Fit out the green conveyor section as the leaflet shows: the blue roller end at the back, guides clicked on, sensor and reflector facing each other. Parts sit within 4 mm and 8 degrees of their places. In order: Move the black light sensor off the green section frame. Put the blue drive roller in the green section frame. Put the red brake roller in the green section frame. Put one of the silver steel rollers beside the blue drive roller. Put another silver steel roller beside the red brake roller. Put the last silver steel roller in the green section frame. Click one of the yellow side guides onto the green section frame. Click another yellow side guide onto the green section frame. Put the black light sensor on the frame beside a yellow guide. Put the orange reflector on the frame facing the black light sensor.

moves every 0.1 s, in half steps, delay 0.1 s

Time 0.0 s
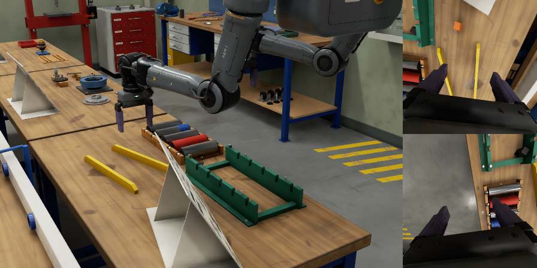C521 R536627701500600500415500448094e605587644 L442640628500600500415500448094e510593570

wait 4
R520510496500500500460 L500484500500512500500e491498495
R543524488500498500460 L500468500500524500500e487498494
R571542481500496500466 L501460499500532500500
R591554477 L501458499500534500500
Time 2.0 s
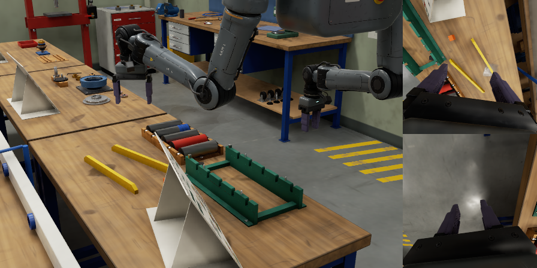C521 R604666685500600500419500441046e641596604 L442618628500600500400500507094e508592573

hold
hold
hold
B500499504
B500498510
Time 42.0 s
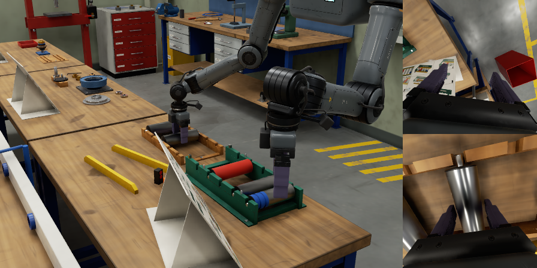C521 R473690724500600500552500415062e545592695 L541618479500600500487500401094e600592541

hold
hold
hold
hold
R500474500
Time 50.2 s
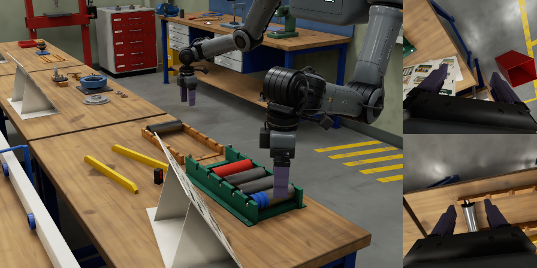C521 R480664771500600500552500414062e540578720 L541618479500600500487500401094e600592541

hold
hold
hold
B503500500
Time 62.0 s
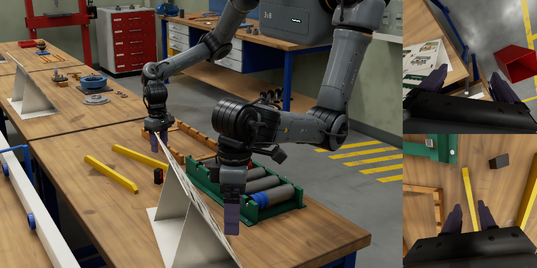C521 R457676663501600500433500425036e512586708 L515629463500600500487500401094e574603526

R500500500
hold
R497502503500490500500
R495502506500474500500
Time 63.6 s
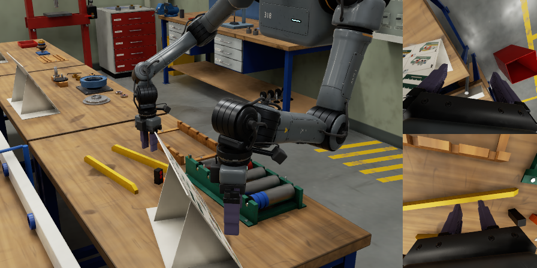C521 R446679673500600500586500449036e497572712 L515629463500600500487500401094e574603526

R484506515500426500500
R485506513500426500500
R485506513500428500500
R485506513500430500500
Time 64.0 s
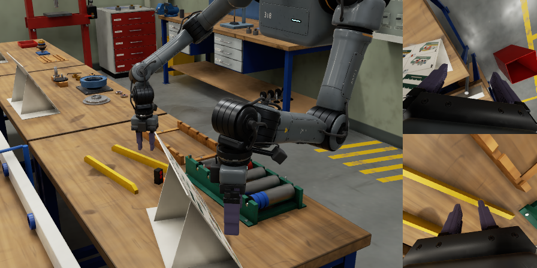C521 R442680676500600500600500502036e493570711 L515629463500600500487500401094e574603526

R487508515500434500500
R488508513500436500500
R488510510500438500500
R486512512500440500500
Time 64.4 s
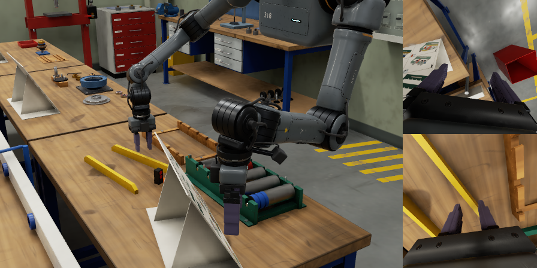C521 R439682679500600500587500550036e490568710 L515629463500600500487500401094e574603526

R489522509499448501500
R490536508500458500500
R496544504500474500500
R497544500501490501464
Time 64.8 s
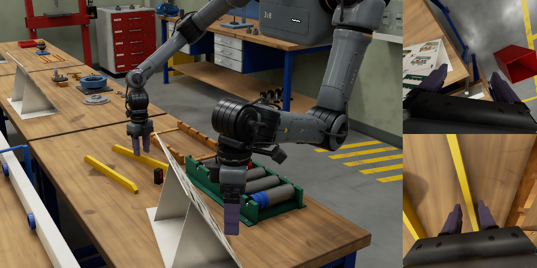C521 R437689680500600500567500574036e488571705 L515629463500600500487500401094e574603526

R501530501
R501512499
hold
hold
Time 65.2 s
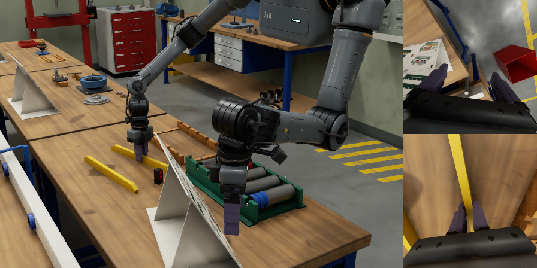C521 R437693681500600501566500575014e488574703 L515629463500600500487500401094e574603526

hold
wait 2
R500476500
R500450500
R501416501500502500500
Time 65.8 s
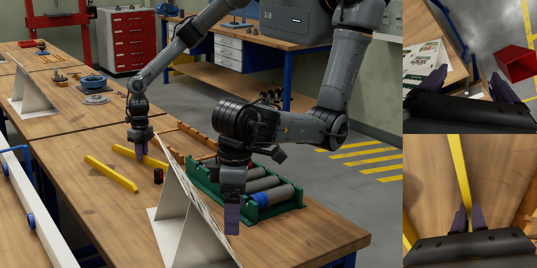C521 R438690680500600501566500575013e488570706 L515629463500600500487500401094e574603526

R513396495
R543400482499502499500
R575422465499504499500
R600452453499508499500
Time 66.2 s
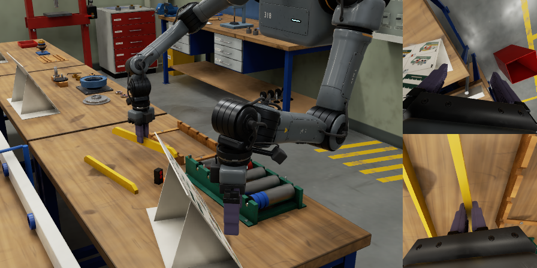C521 R444669678499600500568500573013e491556719 L515629463500600500487500401094e574603526

R611476447499508499500
R615490445499508499500
R615498445500508497500
R615500445501508499500
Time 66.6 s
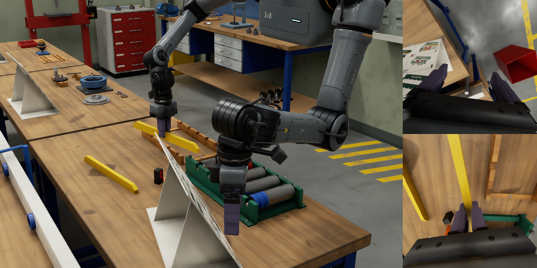C521 R471664665500600500573500568013e495553723 L515629463500600500487500401094e574603526

R615500445500508500500
R615500448499508499500
R614500447499508499500 L500500500
R615500445500508500500
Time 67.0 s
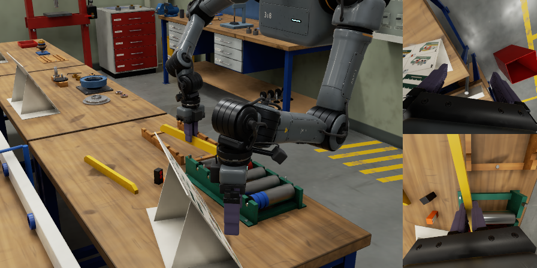C521 R494664655500600500577500564013e499560722 L515629463500600500487500401094e574603526

R615500445500508500500
R614500447499508499500
R612500445499508499500
R614502447500508500500
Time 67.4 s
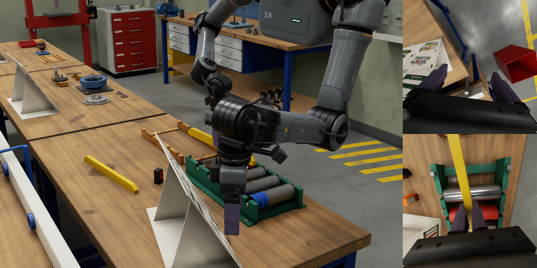C521 R519664643500600500581500559013e507575716 L515629463500600500487500401094e574603526

R615504445500508500500
R611510447499508499500
R601518451499508499500
R568522467
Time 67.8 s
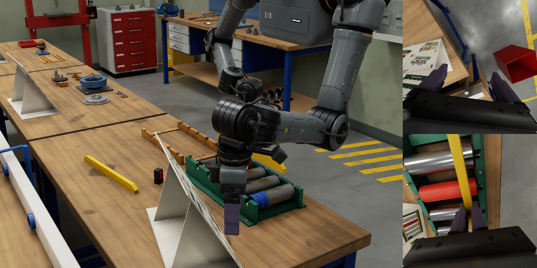C521 R544666632500600500584500554013e512587707 L515629463500600500487500401094e574603526

R537524483500502500500e467524451
R515518495
hold
R501500501
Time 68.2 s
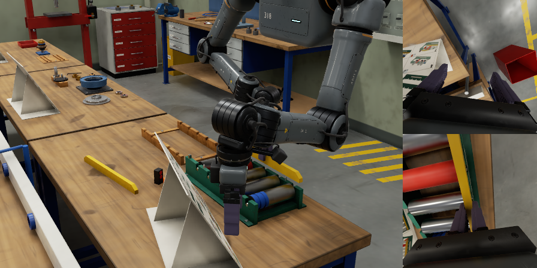C521 R552670628500600500585500552013e507590700 L515629463500600500487500401094e574603526

hold
R500500500
R500508500
R499516501
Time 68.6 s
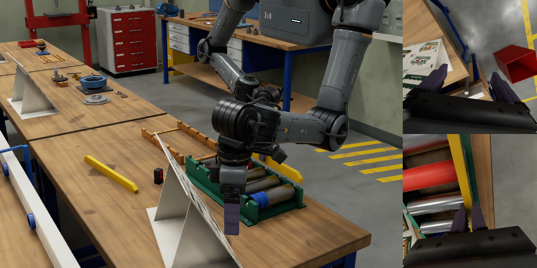C521 R552671628500600500585500552013e507590699 L515629463500600500487500401094e574603526

R499518499
R500516500
hold
hold
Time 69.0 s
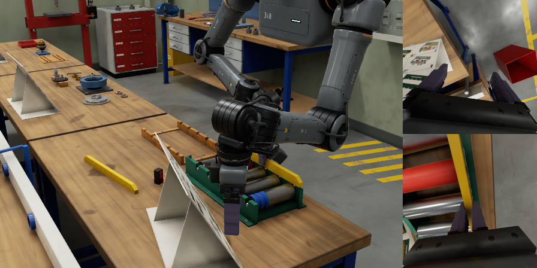C521 R552674628500600500585500552013e504590697 L515629463500600500487500401094e574603526

hold
hold
R499500501
R500506500
R500514500
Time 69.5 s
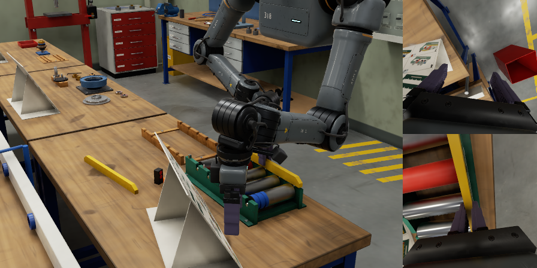C521 R552674628500600500585500552013e503590696 L515629463500600500487500401094e574603526

R500518500
R500520500
R499524501
hold
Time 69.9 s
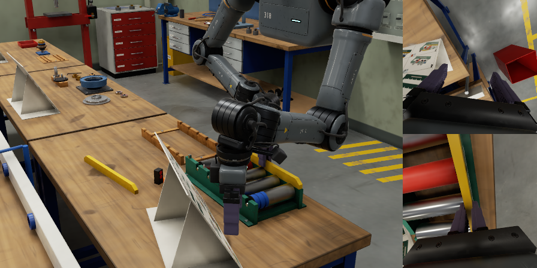C521 R552675628500600500585500552013e503590695 L515629463500600500487500401094e574603526

R499516501
R499502501
R499496501
R499494501
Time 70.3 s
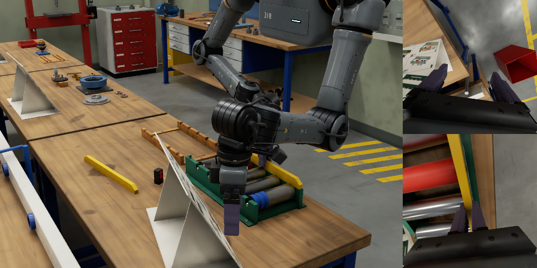C521 R552675628500600500585500552013e503590696 L515630463500600500487500401094e574604526

hold
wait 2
R499498501
R499500501500500500523
hold
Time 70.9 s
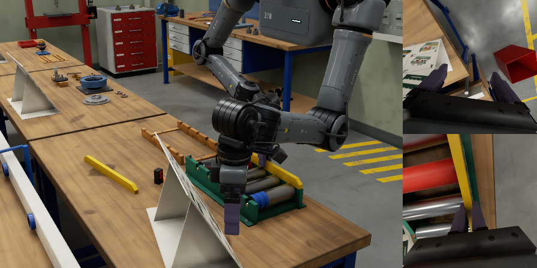C521 R552675628500600500585500552013e503590696 L515629463500600500487500401094e574603526

hold
hold
hold
hold
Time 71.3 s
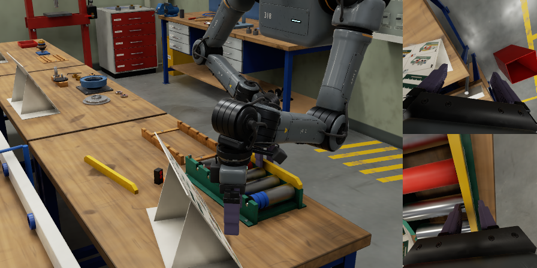C521 R552675628500600500585500552036e503590696 L515629463500600500487500401094e574603526

hold
hold
R499478499500502500500
R493458499500506500500
R475462501500518500500e556494546
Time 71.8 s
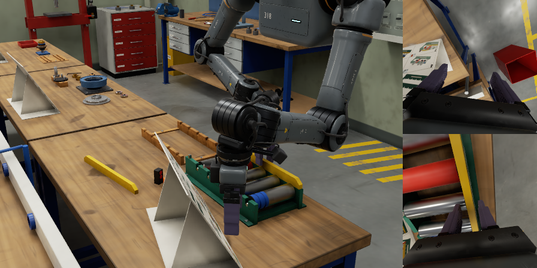C521 R551670628500600500587500549036e507590700 L515629463500600500487500401094e574603526

R455476502500532500500e569494546
R446480500500536500500e587496541
R446482500500536500500e605502531
R439486499501542501500
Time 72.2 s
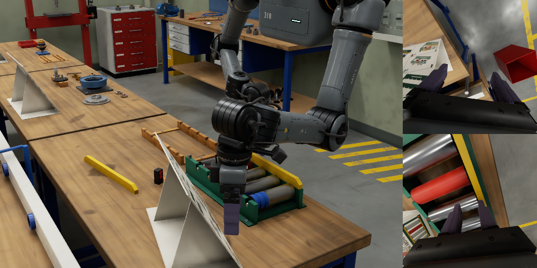C521 R541666628501600500596499527036e526589709 L515629463500600500487500401094e574603526

R429492500500546503500
R428496502500548503500
R421496501500550503500
R419498499500556500500
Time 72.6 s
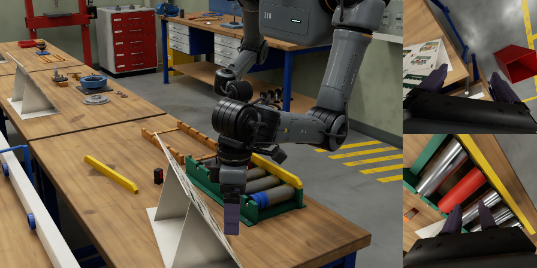C521 R523665629500600499599500486036e556593703 L515629463500600500487500401094e574603526

R414498500500558500500e620528366
R405498500501564501500e570526364
R385498501503576503500
R374498499501584501500
